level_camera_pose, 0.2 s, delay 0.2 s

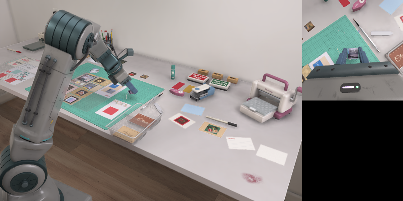R -74 550 1008, 51 83 23, 40 1 -92, 34. Camera 602, 0 52 86, 100 -1 0
R482638502551583523540501408034

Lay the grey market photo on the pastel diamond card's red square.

R470637490548585523542500409034
